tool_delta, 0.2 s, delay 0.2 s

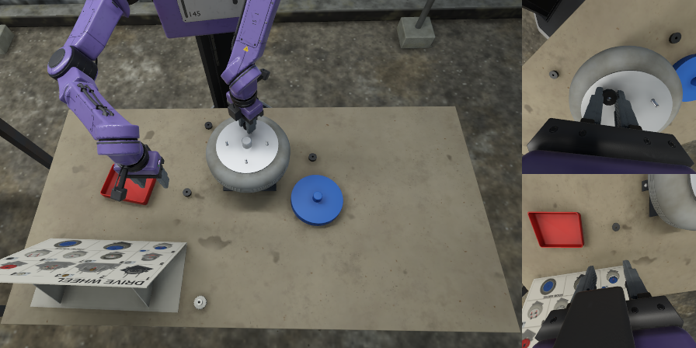R -302 753 330, 0 100 0, 100 0 -2, 50. L -67 791 523, -1 100 0, 68 0 -73, 24. Base. Camera 957, -3 91 42, 100 3 0

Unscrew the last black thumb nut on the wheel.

R500501500 L502500501499500377477 B500500500
